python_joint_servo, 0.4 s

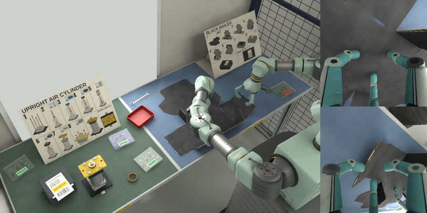R joints 90 42 -104 86 -102 80 105, 547 -221 58, -1 22 -98, -6 97 22, 44, tips 0 -30 131, 26 15 132, -26 15 133. L joints 76 4 -80 50 -139 105 75, 613 36 17, 0 0 -100, 45 89 0, 74, tips 0 45 147, 39 -22 146, -39 -22 146. Torso joints 339. Base. Camera -206 805 1318, 56 -35 -75, -52 -86 2
right.servo_j([1.577, 0.725, -1.820, 1.502, -1.776, 1.400, 1.834])
right.gripper.move(0.044)
right.move_thumb(0.000, -0.030, 0.131)
right.move_index(0.026, 0.015, 0.132)
right.move_middle(-0.026, 0.015, 0.133)
left.servo_j([1.320, 0.077, -1.403, 0.880, -2.433, 1.840, 1.311])
left.gripper.move(0.074)
left.move_thumb(0.000, 0.045, 0.147)
left.move_index(0.039, -0.022, 0.146)
left.move_middle(-0.039, -0.022, 0.146)
torso.move(0.339)
base.move(0.000, 0.000, 0.000)

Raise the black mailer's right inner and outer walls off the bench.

right.servo_j([1.607, 0.724, -1.785, 1.515, -1.728, 1.431, 1.819])
right.gripper.move(0.060)
right.move_thumb(0.000, -0.037, 0.144)
right.move_index(0.035, 0.020, 0.144)
right.move_middle(-0.035, 0.020, 0.144)
left.servo_j([1.305, 0.070, -1.405, 0.873, -2.442, 1.822, 1.323])
left.gripper.move(0.075)
left.move_index(0.034, -0.024, 0.147)
left.move_middle(-0.042, -0.026, 0.147)
base.move(0.000, 0.000, 0.001)
